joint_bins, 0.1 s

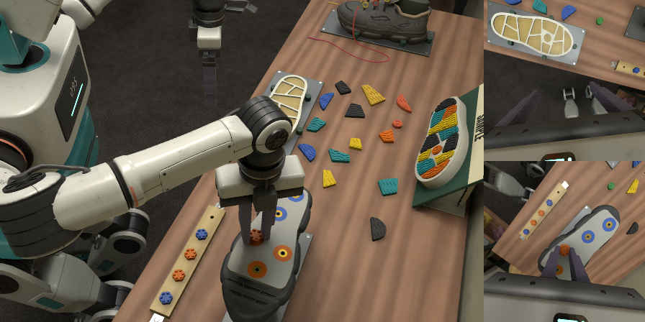R joints 134 39 -126 79 -57 92 108, 507 -290 195, 0 0 -100, 98 20 0, 24. L joints 119 35 -94 100 -64 98 -114, 418 138 185, 0 0 -100, 0 -100 0, 128. Torso joints 241. Base. Camera 463 -767 897, 2 68 -74, 100 -1 2

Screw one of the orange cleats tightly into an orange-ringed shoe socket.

130 127 125 128 130 126 169 31 128 128 128 128 128 128 128 255 128 128 128 128
